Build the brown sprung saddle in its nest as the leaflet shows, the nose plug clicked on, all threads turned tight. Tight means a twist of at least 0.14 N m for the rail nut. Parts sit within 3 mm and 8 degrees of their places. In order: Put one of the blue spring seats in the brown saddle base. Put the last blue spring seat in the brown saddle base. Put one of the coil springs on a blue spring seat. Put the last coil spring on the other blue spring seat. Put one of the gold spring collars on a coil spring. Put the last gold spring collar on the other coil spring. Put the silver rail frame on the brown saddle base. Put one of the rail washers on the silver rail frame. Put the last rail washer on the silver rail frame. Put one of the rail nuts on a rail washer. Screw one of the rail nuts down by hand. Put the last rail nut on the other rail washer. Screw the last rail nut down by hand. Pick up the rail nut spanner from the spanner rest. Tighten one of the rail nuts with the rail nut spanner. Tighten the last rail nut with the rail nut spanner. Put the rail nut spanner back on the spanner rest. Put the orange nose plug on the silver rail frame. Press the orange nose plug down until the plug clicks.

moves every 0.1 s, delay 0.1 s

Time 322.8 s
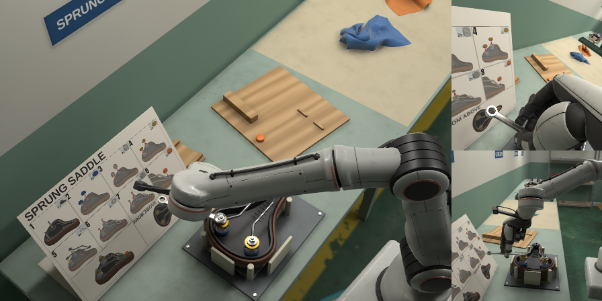C551 R480778435485599502529502596007t522550677i534578679m509579677r486561579l469560572e586690397

R503499503500504500500
R504499505500509500500t501529490i497487495m498489495
R505500508500514500500
R507500510500517500500
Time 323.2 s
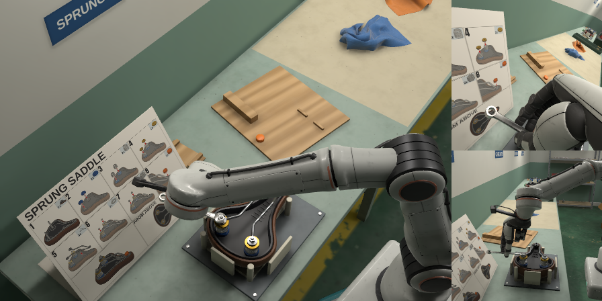C551 R481778436485599504541503591007t522550677i535578679m508580677r486561579l469560572e583691397

R508500510500517500500
R508500509500517499500
R508500508500515499500
R507500506500512500500
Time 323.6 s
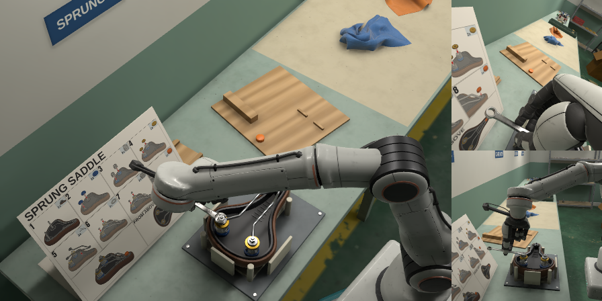C551 R483778440486599508561502579007t521550677i535578679m508580677r486561579l469560572e578694398

R505500504500507500500
hold
hold
hold
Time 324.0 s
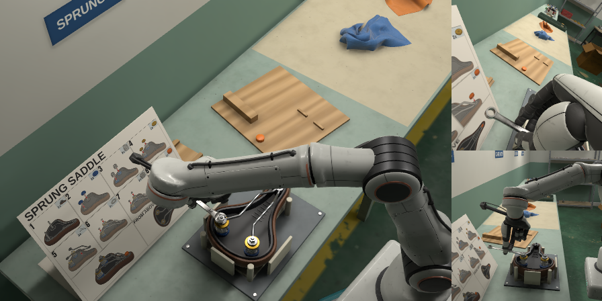C551 R484778441486599508566503575007t521550677i535578679m508580677r486561579l469560572e576695399

R502500499500497500500
R500500497500493500500
R500499498
R499499500
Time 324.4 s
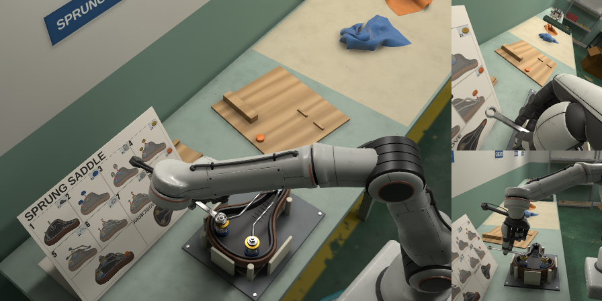C551 R483778440486599508561502579007t521550677i535578679m508580677r486561579l469560572e578694398

R497499502
R494498503
R492498503
R492498504500499500500
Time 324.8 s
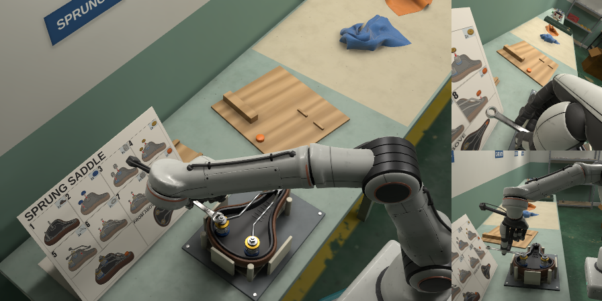C551 R480778441486599508561502579007t521550677i535578679m508580677r486561579l469560572e575695399

R493497503
R494493502
R497490502
R499486501
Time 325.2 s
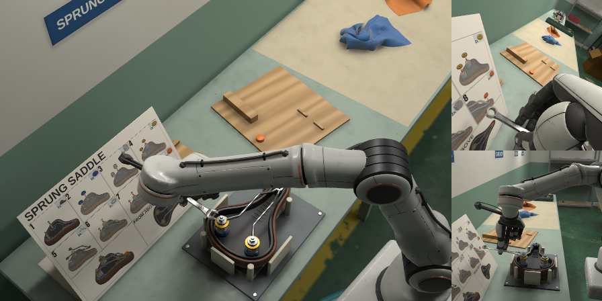C551 R478776442487599507560502580007t521550677i535578679m508580678r486561579l469560572e573697399

R500484500
R501484500
R501485500
R501487500
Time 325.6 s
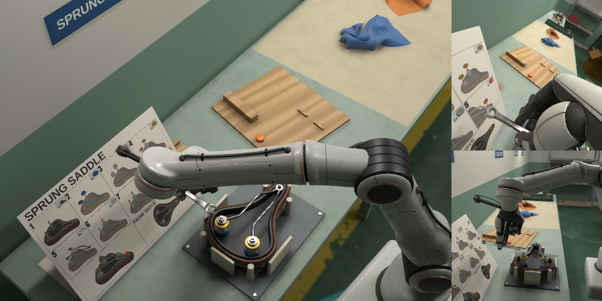C551 R477770443486599507560502580007t521550677i535578679m508580678r486561579l469560572e573696399

R501492500
hold
hold
hold
R503499499 B501500500
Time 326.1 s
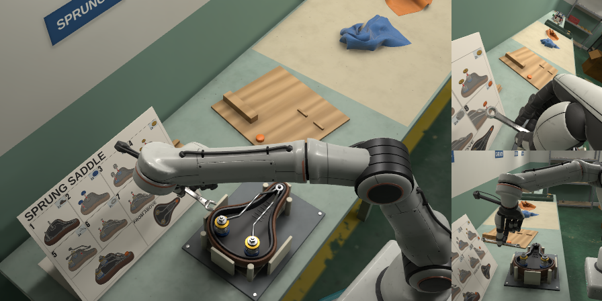C551 R477768443486599508560502580007t521550677i535578679m508580678r486561579l469560572e573696399

R505499497 B503500500
R507499496 B507501500
R509499495 B510501500
R510499494 B512501500
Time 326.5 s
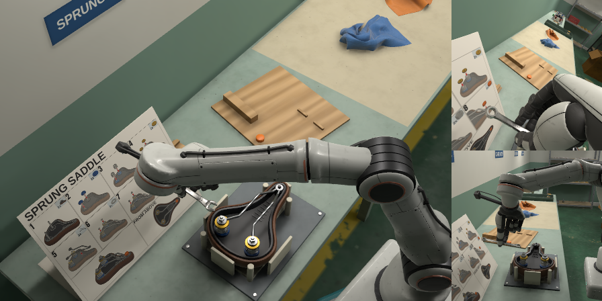C551 R477768442486599508560502580007t521550677i535578679m508580678r486561579l469560572e574695400

R511499493 B512501500
R509499493 B511502500
R507499495 B508501500
R505499497 B505501500
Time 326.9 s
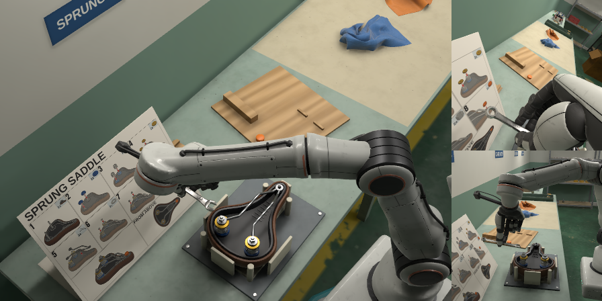C551 R477768443486599508560502580007t521550677i535578679m508580678r486561579l469560572e573693402

hold
hold
hold
hold
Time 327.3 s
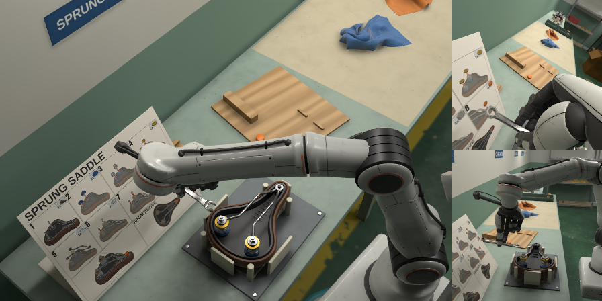C551 R477768443486599508560502580007t521550677i535578679m508580678r486561579l469560572e573693402

R505500511500497500500
R509501521500493500500
R511501525500488500500t504528490i497486495m500489495
R510501523500484499500
